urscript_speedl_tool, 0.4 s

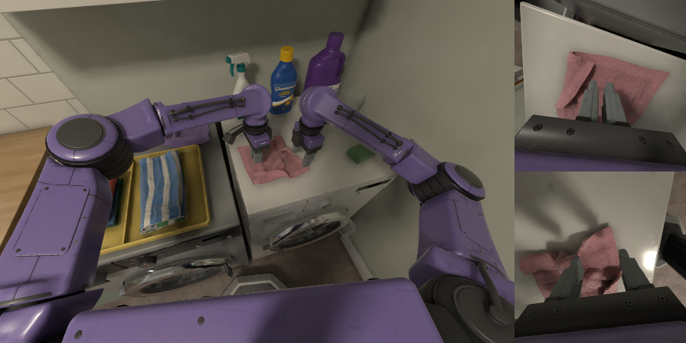R 152 491 408, 0 100 0, 37 0 -93, 56. L -2 487 402, 1 100 -4, -40 4 92, 12. Base. Head -5 55. Camera 561, 0 82 57, 100 0 0

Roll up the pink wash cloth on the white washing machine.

speedl(in_tool([-0.006, -0.004, 0.017, 0.00, 0.00, -0.18]), a=5) # right
rq_move(103) # right
speedl(in_tool([-0.015, 0.004, 0.020, 0.02, 0.01, 0.09]), a=5) # left
rq_move(224) # left
set_base([0.000, 0.000, 0.000])
set_head([0.00, 0.00])
